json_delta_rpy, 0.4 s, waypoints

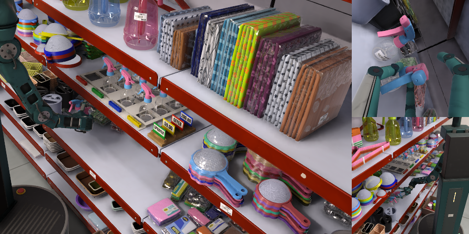R 175 477 111, -15 96 -25, 84 26 48, 67, tips 0 -26 153, 63 37 152, -22 13 154. Base. Camera 940 -1126 1315, -14 82 -56, 96 25 12

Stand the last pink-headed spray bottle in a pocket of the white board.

{"arm": {"position": {"x": -36.3, "y": -45.1, "z": 38.4}, "rotation": {"roll": -1.1, "pitch": -0.9, "yaw": -11.4}, "grip": 0.35, "thumb": {"thumb_x": 0.0, "thumb_y": 4.7, "thumb_z": -1.9}, "index": {"index_x": 0.5, "index_y": -0.2, "index_z": 0.1}, "middle": {"middle_x": 5.0, "middle_y": -3.4, "middle_z": -1.6}}, "base": {"forward": 0.3, "left": 0.0, "turn_left": 0.0}}
